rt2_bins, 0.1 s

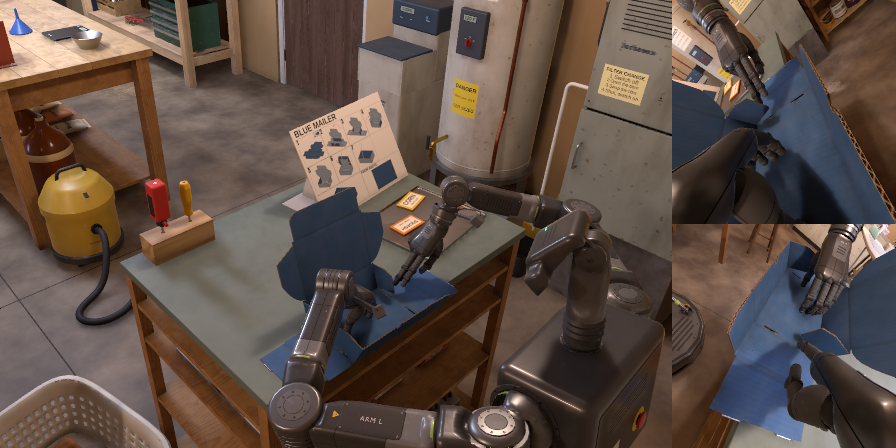R 523 -239 900, -4 -19 -98, 20 96 -20, 51, tips 27 83 87, 27 144 97, 8 155 100, -9 33 67, -20 34 63. L 528 31 876, 11 1 -99, -20 98 -1, 84, tips 14 4 124, 21 -96 125, 4 -96 125, -13 -96 122, -28 -97 106. Base. Camera -187 827 1874, 59 -59 -55, -70 -71 2

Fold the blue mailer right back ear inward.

0 140 123 123 140 126 130 122 128 128 128 128 128 128 128 128 128 128 128 128 128 128 128 128 128 128 128 128 128 37 128 128 128 128 128 128 128 128 128 128 128 128 128 128 128 128 128 128
